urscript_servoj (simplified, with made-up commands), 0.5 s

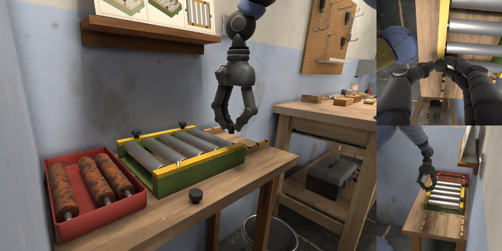R joints 141 23 -128 128 -51 28 -152, 578 -74 146, 0 0 -100, 95 -33 0, 18, tips 0 -20 175, 15 20 177, -15 21 178. Torso joints 515. Base. Camera 391 475 298, 51 -82 -27, -84 -53 2
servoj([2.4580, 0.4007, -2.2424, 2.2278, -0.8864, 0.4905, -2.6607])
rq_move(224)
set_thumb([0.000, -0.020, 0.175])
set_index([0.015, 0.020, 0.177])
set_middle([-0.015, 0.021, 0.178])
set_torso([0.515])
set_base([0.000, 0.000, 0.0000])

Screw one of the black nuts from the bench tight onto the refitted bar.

servoj([2.4458, 0.3957, -2.2453, 2.2332, -0.8855, 0.4692, -2.6605])
rq_move(249)
set_thumb([0.000, 0.004, 0.164])
set_index([0.015, 0.001, 0.170])
set_middle([-0.015, -0.001, 0.169])
set_base([0.000, 0.000, 0.0003])
